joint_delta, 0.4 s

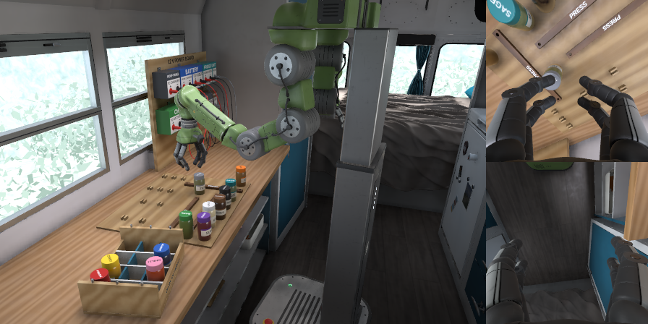R joints 80 -17 76 58 109 160 28, 152 -598 166, 0 1 -100, 100 2 0, 126, tips 18 -74 147, 18 74 147, -18 74 147, -18 -74 147. L joints -7 -12 59 72 105 165 -5, 478 146 141, 0 1 -100, 44 90 0, 35, tips 19 25 146, 18 -25 147, -18 -25 147, -18 26 146. Torso joints 707. Base. Camera -266 1142 634, 43 -82 -37, -89 -47 0

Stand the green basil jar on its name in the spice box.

R501508493497502497502500r500500500 L496499501500498501502499t500500500i500500500m500500500r500500500 B463555615
